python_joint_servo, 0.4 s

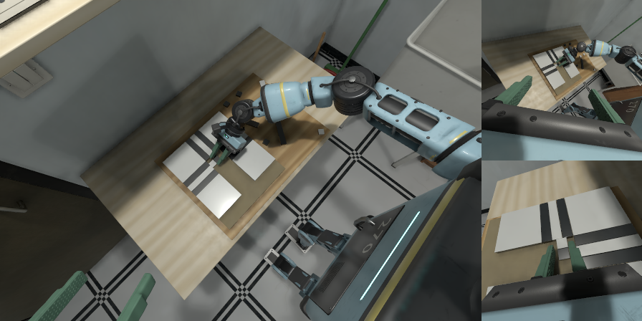R joints 85 16 -108 57 -36 42 -81, 549 8 48, 0 74 -68, 100 0 0, 27. L joints 13 109 16 113 -37 59 -18, 389 314 456, 38 -64 -67, -70 -67 25, 110. Torso joints 510. Base. Camera 294 136 806, 23 -23 -95, -73 -68 -1
right.servo_j([1.482, 0.272, -1.879, 0.989, -0.636, 0.725, -1.416])
right.gripper.move(0.027)
left.servo_j([0.235, 1.909, 0.275, 1.980, -0.643, 1.034, -0.311])
left.gripper.move(0.110)
torso.move(0.510)
base.move(0.000, 0.000, 0.000)

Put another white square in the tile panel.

right.servo_j([1.607, 0.554, -2.013, 1.443, -0.708, 0.462, -1.223])
right.gripper.move(0.036)
left.servo_j([0.233, 1.908, 0.274, 1.979, -0.644, 1.034, -0.312])
